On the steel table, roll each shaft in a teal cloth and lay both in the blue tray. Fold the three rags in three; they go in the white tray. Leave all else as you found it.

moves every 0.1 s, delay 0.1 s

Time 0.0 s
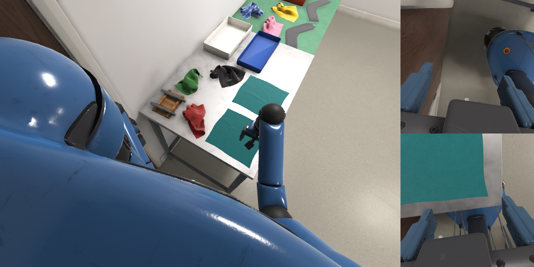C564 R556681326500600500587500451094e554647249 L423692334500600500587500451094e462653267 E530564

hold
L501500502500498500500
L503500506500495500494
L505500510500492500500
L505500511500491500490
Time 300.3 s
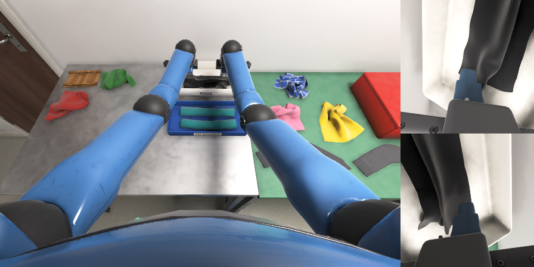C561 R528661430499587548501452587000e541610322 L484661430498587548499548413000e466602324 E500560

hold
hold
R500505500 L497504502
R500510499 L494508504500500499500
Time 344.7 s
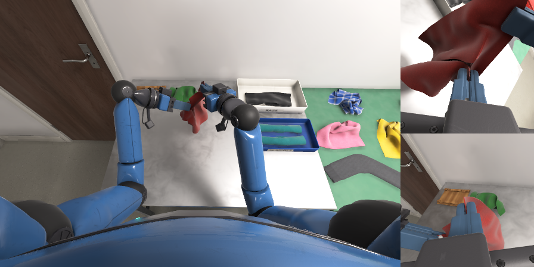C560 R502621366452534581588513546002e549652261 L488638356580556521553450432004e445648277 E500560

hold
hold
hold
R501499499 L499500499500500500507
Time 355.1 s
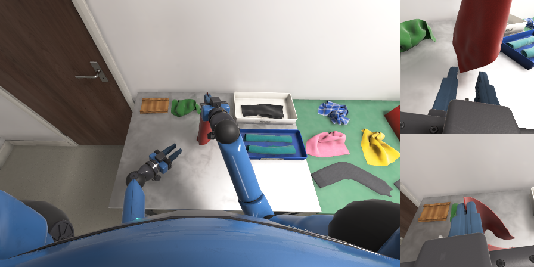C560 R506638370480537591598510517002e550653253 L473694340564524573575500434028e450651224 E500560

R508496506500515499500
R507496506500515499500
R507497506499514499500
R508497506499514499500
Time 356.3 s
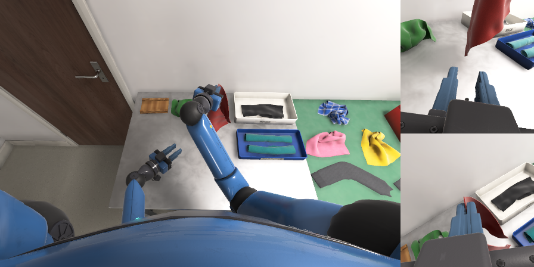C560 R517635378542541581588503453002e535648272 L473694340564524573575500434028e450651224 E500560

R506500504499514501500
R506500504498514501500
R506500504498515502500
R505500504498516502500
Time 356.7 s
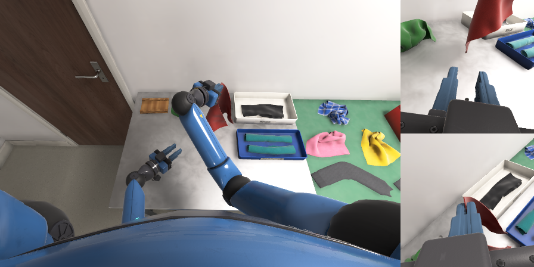C560 R519635380555543571578504437002e529643279 L473694340564524573575500434028e450651224 E500560

R505500504497516501500
R505499504497516501500
R504499503498515501500
R504499502498514500500
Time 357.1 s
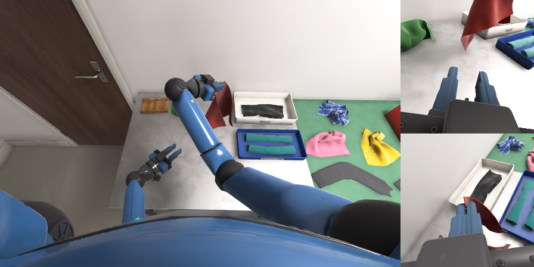C560 R521635382572547552557502418002e523636289 L473694340564524573575500434028e450651224 E500560

R503500502499512499500
R502499501499509499500
R502499500
R501500500500501500500
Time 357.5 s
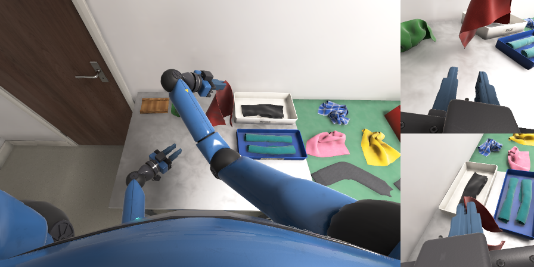C560 R523635382579547539544500410002e519630296 L473694340564524573575500434028e450651224 E500560

hold
hold
hold
hold
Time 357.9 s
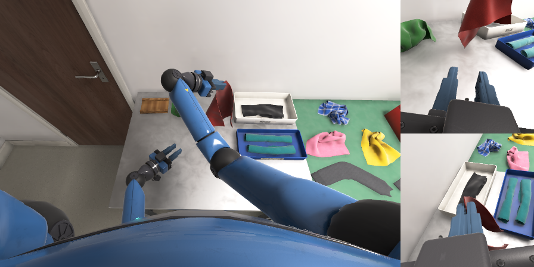C560 R523635383580547539543500410002e519630297 L473694340564524573575500434028e450651224 E500560

hold
hold
hold
hold
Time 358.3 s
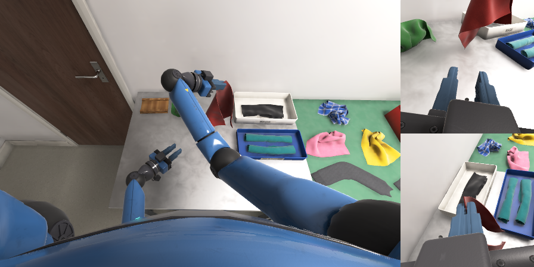C560 R523635383579547539544500410002e519630296 L473694340564524573575500434028e450651224 E500560

hold
hold
hold
hold
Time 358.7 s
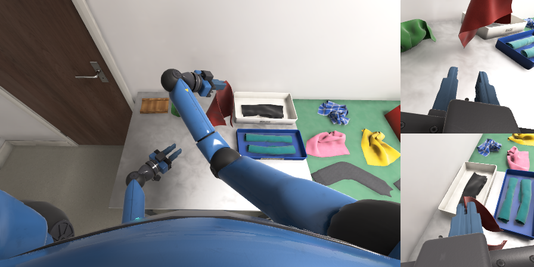C560 R523635383579547539544500410002e519630296 L473694340564524573575500434028e450651224 E500560

hold
hold
hold
hold
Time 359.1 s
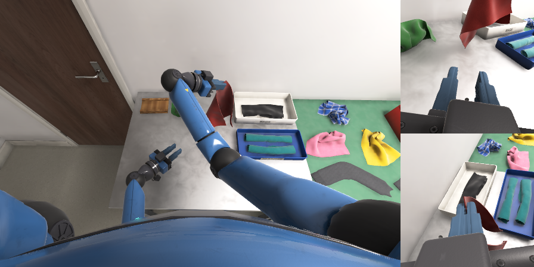C560 R523635383579547539544500410002e519630296 L473694340564524573575500434028e450651224 E500560

hold
hold
hold
hold
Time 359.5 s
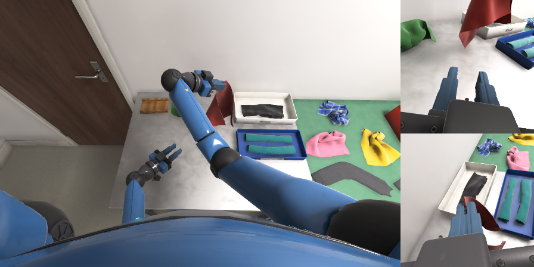C560 R523635383579547539544500410002e519630296 L473694340564524573575500434028e450651224 E500560

hold
hold
hold
hold
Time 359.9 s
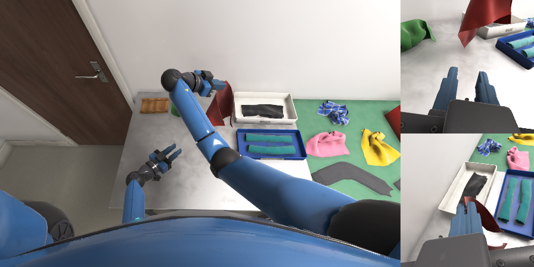C560 R523635383579547539544500410002e519630296 L473694340564524573575500434028e450651224 E500560

hold
hold
R499500500502502502500 L505499503496499503500
R498500500504504503500 L509498506492499505500
R497500499505504504500 L511497508490499507500
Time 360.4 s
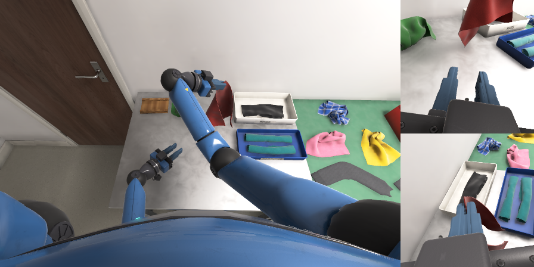C560 R522635383579548538542503409002e519630297 L475693341563529572575499434028e450651223 E500560

R496500500505504504500 L513496510488498509500
R496500500506505505500 L514495511488498510500
R496501500507506505500 L515496510488497509504
R496501500507506505500 L515497508489495509500
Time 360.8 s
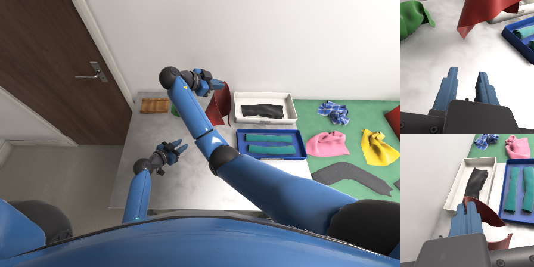C560 R521635383579550537534514407002e518628298 L481692345556549567577498436028e446652226 E500560

R497500500507505505500 L514497506492494509500
R497500499507505505500 L514498503494493507500
R497500499506506505500 L514499501496491505500
R496500499506506505500 L515499500498489503500
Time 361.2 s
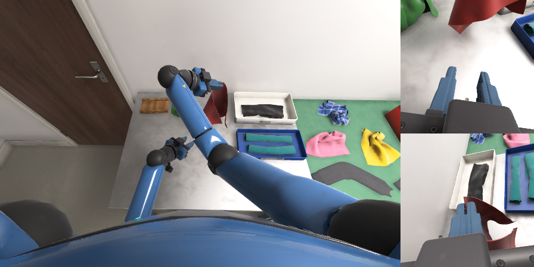C560 R519636382578552535525526407002e517627298 L487691347543563565583500445032e443653231 E500560

R496500500507505505500 L516499499500487501500
R497500500507505505500 L516499499501485499500
R497500500507506505500 L515498500503485497504
R497501500506506505500 L514498500504486497500
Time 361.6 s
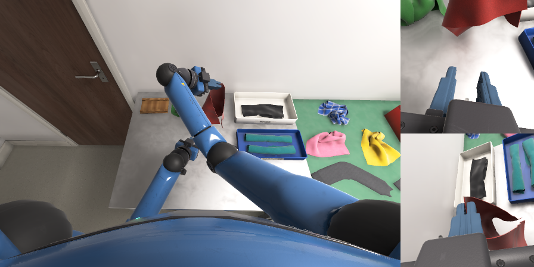C560 R518636383577554534515537408002e517626299 L494690347528563573593501463032e440653234 E500560

R497500500506505504500 L514498500505486497508
R497500500507506504500 L513497500507488498500
R497500499507506504500 L511497500508490499500
R497500499507506504500 L510497501510490499500
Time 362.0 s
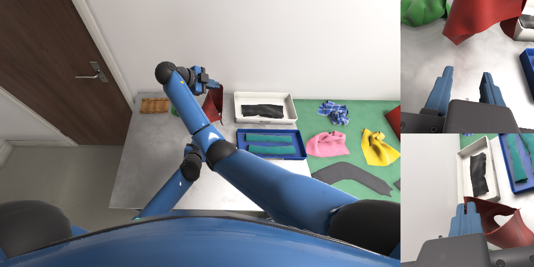C560 R516636383576556533503547412002e516625300 L500690347515555582598501482040e440653237 E500560

R497500500507506504500 L510496501512491499500
R498501500507506503500 L509496500513492499500
R498501500507506503500 L509495500514492499500
R498500500506505503500 L509495500514493499500
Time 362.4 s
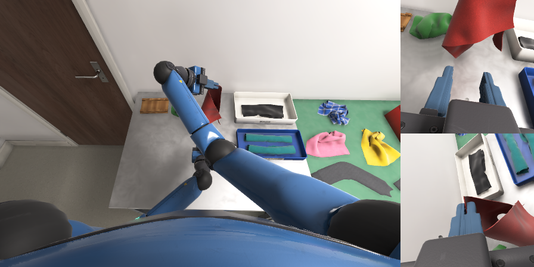C560 R515637382576557532493556417002e515624301 L505688348503538592600501496040e442654241 E500560

R498500500506505503500 L508495500513495499500
R498500500505504503500 L506496499511496499500
R498500499504503502500 L505497499509497499500
L503498500
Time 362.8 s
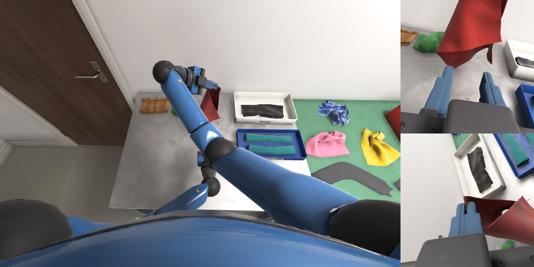C560 R514637383576558531486561422002e515623301 L507686347497522597600500503040e446654245 E500560

hold
R500500500
hold
hold
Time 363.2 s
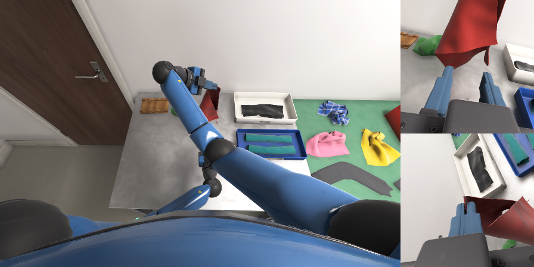C560 R514637382576558531484563424002e514623301 L508686347496518598600500504040e448654246 E500560

hold
hold
hold
hold
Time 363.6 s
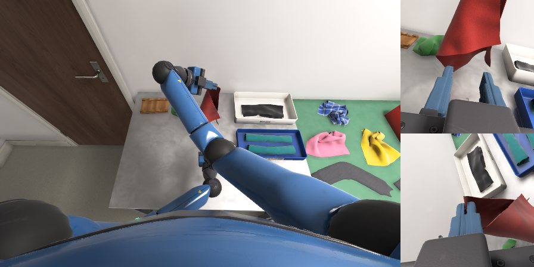C560 R514637382576558531484563424002e514623301 L508686347496518598600500504040e448654246 E500560

hold
hold
hold
hold
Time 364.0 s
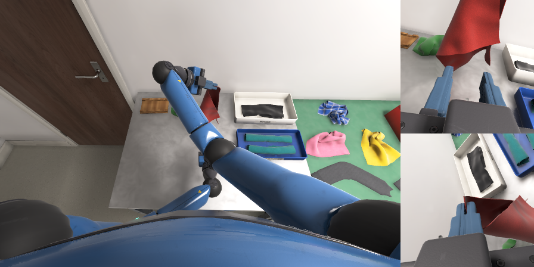C560 R514637382576558531484563424002e515623301 L508686347496518598600500504040e448654246 E500560

hold
hold
hold
hold
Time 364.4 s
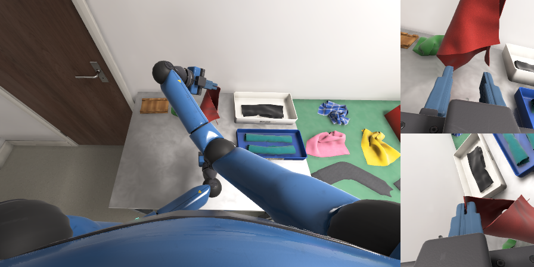C560 R514637382576558531484563424002e514623301 L508686347496518598600500504040e448654246 E500560

hold
hold
hold
hold
hold
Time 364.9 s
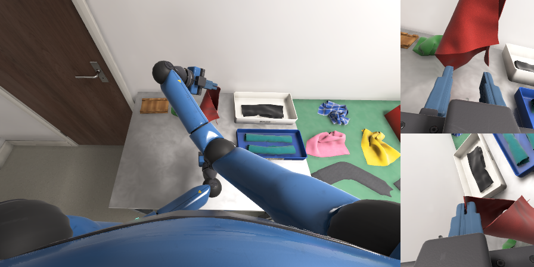C560 R514637382576558531484563424002e514623301 L508686347496518598600500504040e448654246 E500560

hold
hold
hold
hold
hold
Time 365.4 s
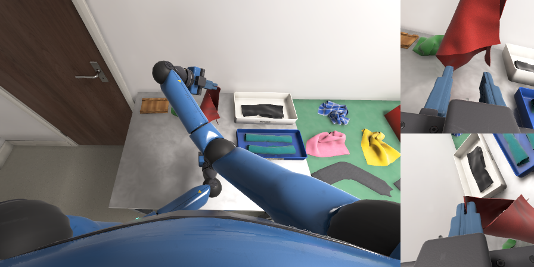C560 R514637382576558531484563424002e514623301 L508686347496518598600500504040e448654246 E500560

hold
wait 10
R499498500499498499500 L500499500502501504500
R499496500497496497500 L500498500504501508500
R499495500496495496500 L499498500505501510500
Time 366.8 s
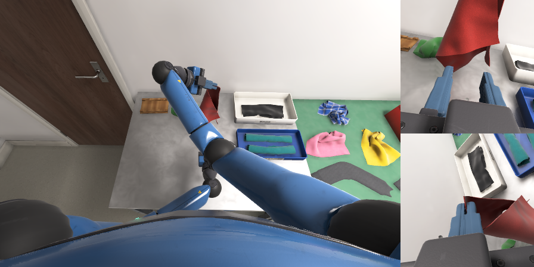C560 R514637382576557532487562422002e514623301 L508686348496516599600504504040e448654246 E500560

R498495501496495496500 L499498500506502512500
R498494501495494495500 L500497499506502514500
R497494501494493494500 L500497499506501514500
R497494500494493494500 L499497500507501515500
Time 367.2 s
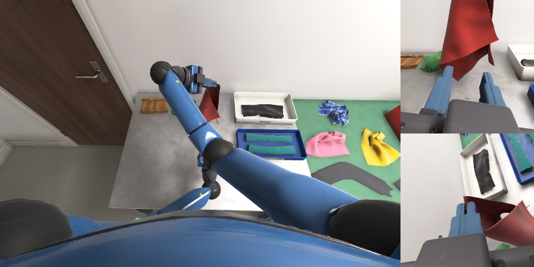C560 R513635383577554534496557418002e514623300 L508685347496508600598521502040e448654246 E500560

R498493500494493494500 L499497500507501516500
R498493501493492493500 L499497500507500517500
R497493501493492493500 L499497500508499517505
R497493501493493493500 L500497499507499516500
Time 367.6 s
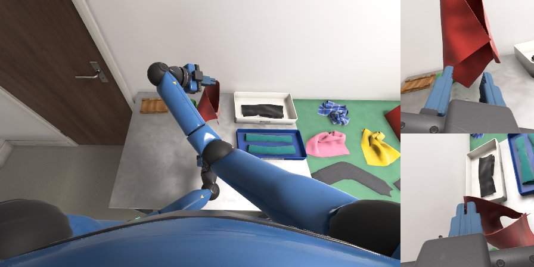C560 R512631383578550538513547413002e513623300 L508683348496495600588547506040e450654247 E500560

R498493501494493493500 L500497499507499516500
R497493501494493493500 L500497500507498516500
R497494500494493494500 L499497500507498515500
R497493500494493494500 L499497499506498515500
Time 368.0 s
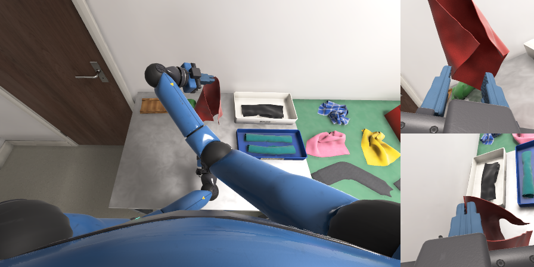C560 R510629384578546542527536411002e512624299 L508682347497483598574566514045e452653249 E500560

R496493501494494493500 L500496500506497515505
R496493501494494493500 L500495501507496516500
R496493501493493493500 L499496501507496516500
R496493501493493492500 L499496501507495516500
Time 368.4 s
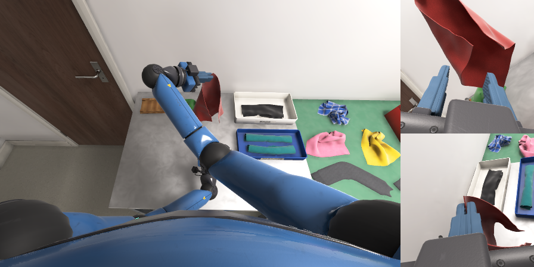C560 R509625384578542546539524411002e511624298 L507681348498473596555580524050e454653251 E500560

R495493500494493492500 L500495501507495516500
R495492500494493492500 L500495500507495516500
R496492501494494492500 L500495500507494516500
R496493501494495493500 L500495501507494515500
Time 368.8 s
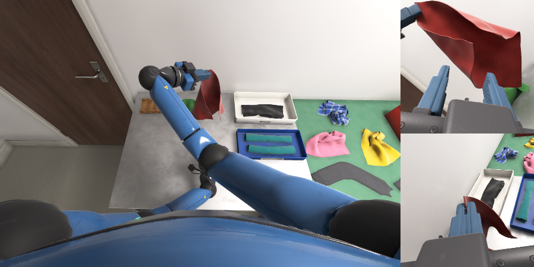C560 R507622384578537550551510414002e510624297 L507679348499462592531588537050e458652254 E500560

R496493501495495493500 L499495501506494513500
R496494500496495494500 L499496501506494512500
R496495500496495494500 L500497501505494511500
R497495500496496495500 L500496501504495509500
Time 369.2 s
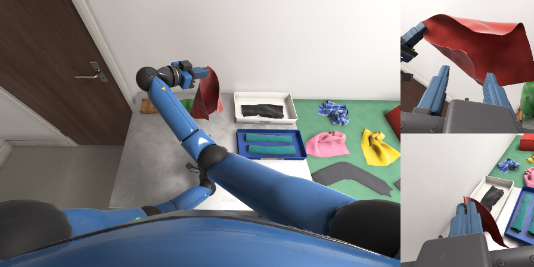C560 R505620385578533554557498418002e510624296 L507677348499453588509588547050e461652257 E500560

R498496500497497496500 L500497500503497507500
L500499500502498504500
R499499500499500499500 L500499500
R500500500
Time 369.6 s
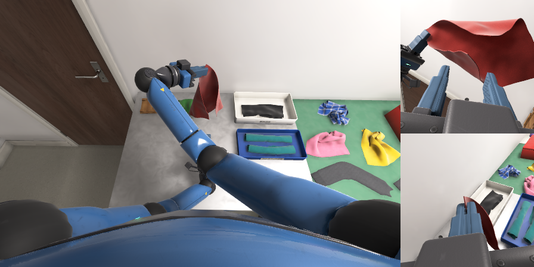C560 R504618385577531555560492420002e509624296 L507676349499450586499586550050e463651260 E500560

hold
hold
hold
hold
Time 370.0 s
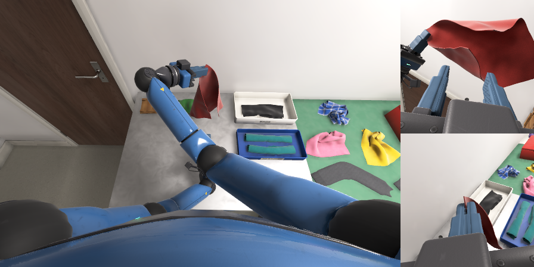C560 R504618385578531555560492420002e509624296 L507676349499450586499586550050e463651260 E500560

hold
hold
hold
hold
hold
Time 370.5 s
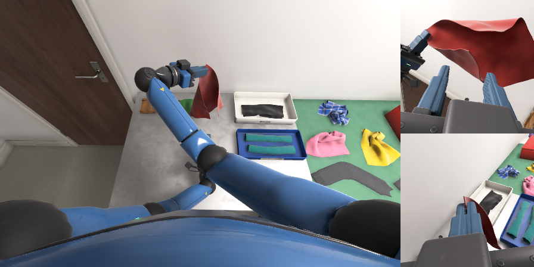C560 R504618385578531555560492420002e509624296 L507676349499450586499586550050e463651260 E500560

hold
hold
hold
hold
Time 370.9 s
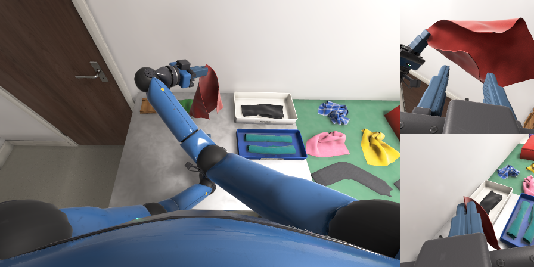C560 R504618385578531555560492420002e509624296 L507676349499450586499586550050e463651260 E500560

hold
hold
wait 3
L500500500500501496500
L501499501500503492500
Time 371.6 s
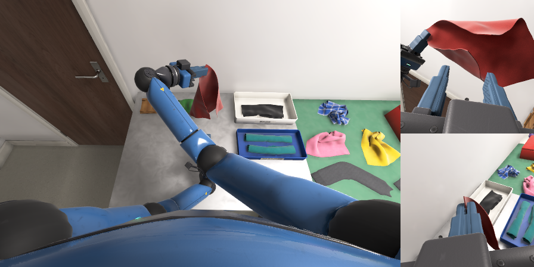C560 R504618385578531555560492420002e509624296 L507676349499450586499586550050e463651260 E500560

L501498502500504490500
L501499502500505488497
L502499502500505487507
L502498502500506485500
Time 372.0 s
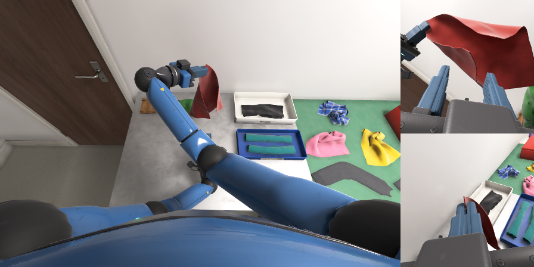C560 R504618385578531555560492420002e509624296 L507676349497450586516585550050e465650261 E500560

L502498502501506484500
L501498502501506484500
L501498503501506483500
L502498503501507483491e509494507
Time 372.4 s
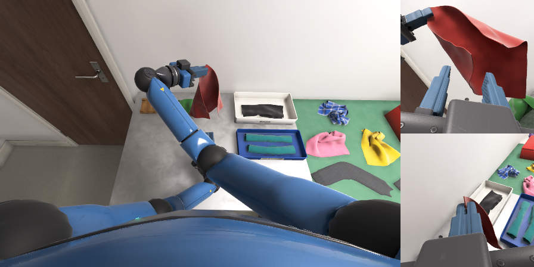C560 R504618385578531555560492420002e509624296 L508675350492450586543577548047e467649262 E500560

L502498503502507484500
L501498503502506484500
L501498504502505485500
L501497503502505487500
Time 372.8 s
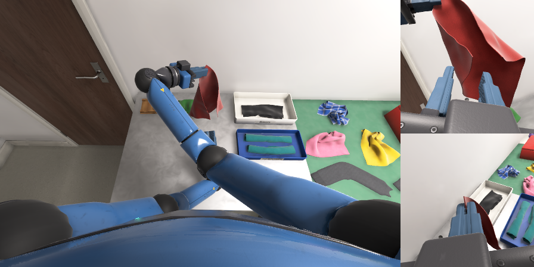C560 R504619385578531555560492420002e509624296 L508675352488450586565561545038e471648265 E500560

L501497504502505488500
L501498504502504489500
L501497504501503492500
L501497505501502495500
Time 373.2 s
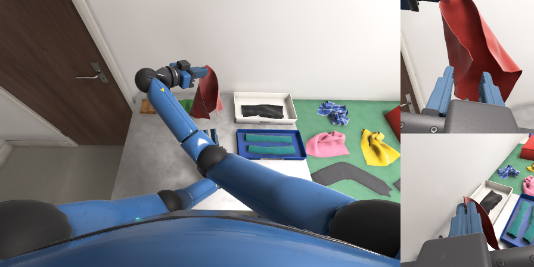C560 R504619385578531555560492420002e509624296 L509674354485450585577548542038e475646268 E500560

L500496505501501497500
L500495507
L498494510500500499500
L498492513
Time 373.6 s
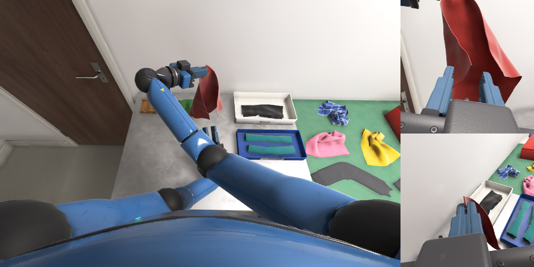C560 R504619385578531555560492420002e509624296 L509672357484450585580543541038e475645269 E500560

L498491514
L497491515
L497491515
L497492513
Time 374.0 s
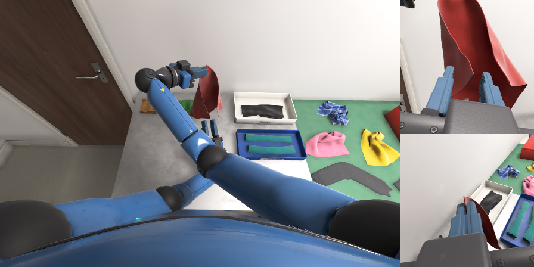C560 R504619385578531555560492420002e509624296 L508668363484450585581543541038e474645271 E500560

L499494509
L499497505
hold
L500499500
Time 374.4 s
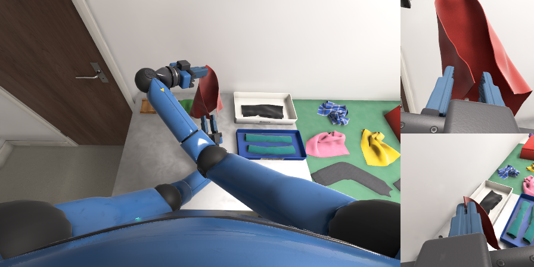C560 R504619385578531555560492420002e509624296 L507666367484450585581543541038e473645273 E500560

L500499500500500500481
hold
hold
hold
hold
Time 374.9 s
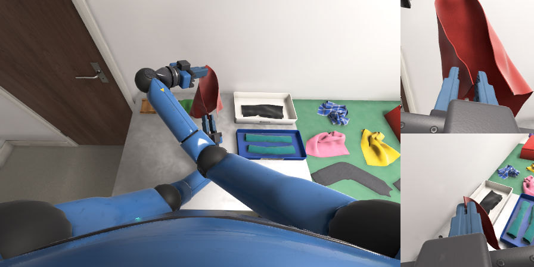C560 R504619385578531555560492420002e509624296 L507666367484450585581543541025e473645273 E500560

hold
L500500499500500500481
hold
hold
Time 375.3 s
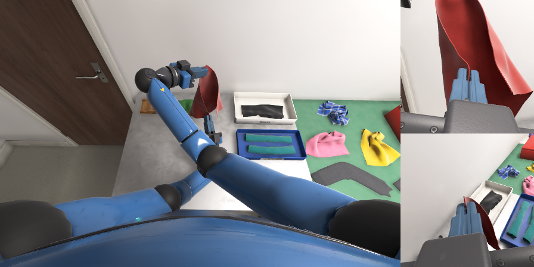C560 R504619385578531555560492420002e509624296 L507666367484450585581543541002e473645272 E500560

hold
hold
hold
hold
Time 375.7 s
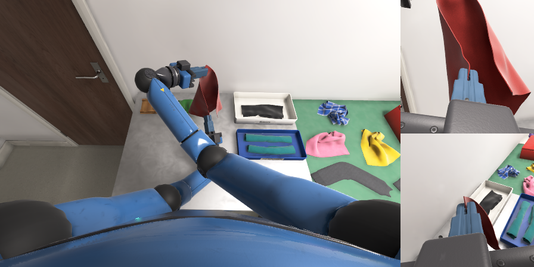C560 R504619385578531555560492420002e509624296 L507666367484450585581543541002e473645272 E500560

hold
hold
hold
hold
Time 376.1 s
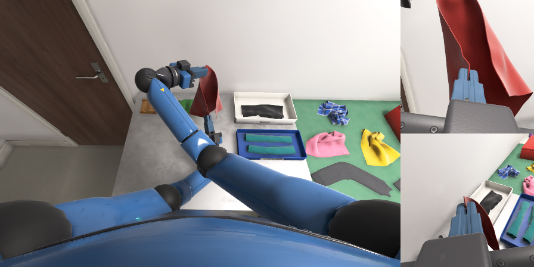C560 R504619385578531555560492420002e509624296 L507666367484450585581543541002e473645272 E500560

hold
hold
hold
hold
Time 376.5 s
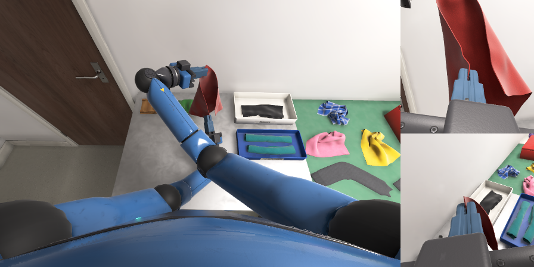C560 R504619385578531555560492420002e509624296 L507666367484450585581543541002e473645272 E500560

hold
hold
hold
hold
